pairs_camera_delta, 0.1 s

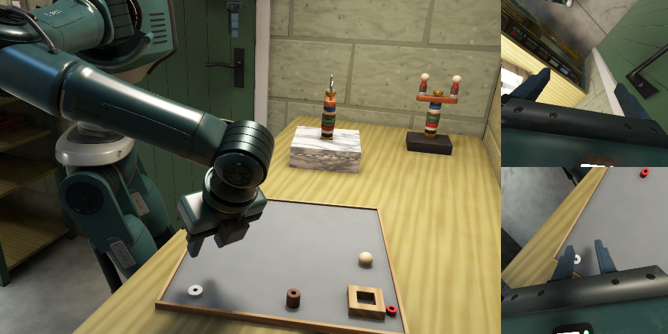R -65 115 620, -28 62 73, 83 -22 51, 35. L -57 -437 1331, -1 92 40, -12 -40 91, 110. Base. Camera 436, 1 -92 -40

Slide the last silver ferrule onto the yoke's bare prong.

R: position x=-13 y=+36 z=-11 rotation rx=-0.3 ry=-0.1 rz=+0.0 | L: position x=+0 y=+0 z=+0 | base forward=+0 left=+0 turn_left=+0.0
